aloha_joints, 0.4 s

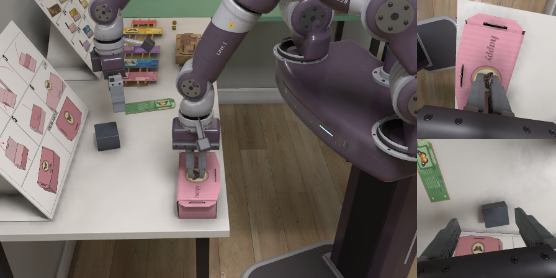R joints 15 35 17 85 0 44 -8, 492 -305 122, -1 0 -100, 12 99 0, 94. L joints -35 31 30 90 0 28 -77, 387 -41 60, 1 0 -100, 93 -38 1, 13. Torso joints 677. Base. Camera 665 703 726, -31 -75 -59, -93 38 1
[-0.614, 0.539, 0.520, 1.579, -0.006, 0.497, -1.339, 0.13, 0.261, 0.614, 0.299, 1.475, 0.000, 0.762, -0.140, 1.00, 0.677, 0.000, 0.000, 0.000]

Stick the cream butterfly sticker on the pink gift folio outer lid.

[-0.611, 0.425, 0.481, 1.635, -0.008, 0.596, -1.341, 0.56, 0.261, 0.609, 0.300, 1.480, 0.000, 0.760, -0.140, 1.00, 0.677, 0.000, 0.000, 0.000]
